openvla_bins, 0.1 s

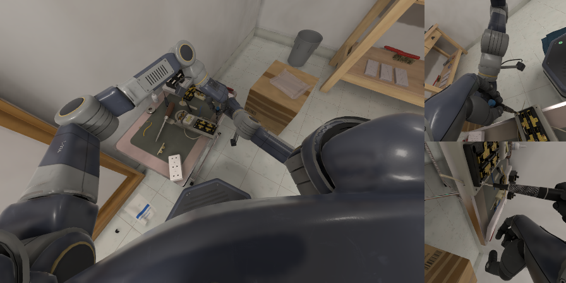R 114 -165 704, 43 -36 83, -85 -48 23, 13, tips 18 27 106, 18 67 108, 7 44 74, -10 40 66, -21 39 59. L 21 -128 587, 4 43 90, -96 -24 16, 5, tips 16 -37 124, 23 -55 125, 7 -58 125, -10 -43 56, -22 -42 51. Camera 1083, 0 -44 -90

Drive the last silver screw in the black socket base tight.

128 128 128 128 128 128 35 128 128 128 128 128 128 128 128 128 128 128 128 128 128 128 128 128 128 128 113 99 0 128 128 128 128 128 128 128 128 128 128 128 128 128 128 128
